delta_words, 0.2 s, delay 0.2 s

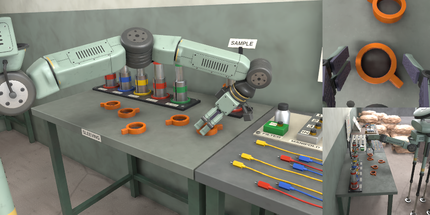R 135 392 906, -55 75 36, 56 0 83, 87. Base. Camera 412, -2 34 94, 100 5 0

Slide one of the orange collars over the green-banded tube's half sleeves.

R down 5 tipaway 0 B500500500
